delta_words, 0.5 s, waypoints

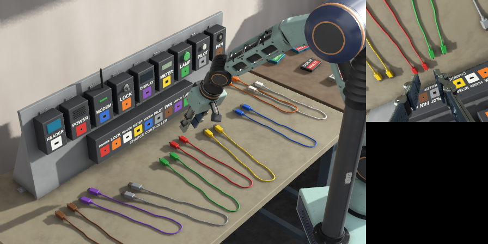R 20 1056 1469, -30 89 35, -81 -4 -59, 32. Base. Camera 1209, 0 58 81, 100 0 0

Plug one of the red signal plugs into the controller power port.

R left 35 down 101 away 67 tipaway 7 ccw 9 tipleft 3
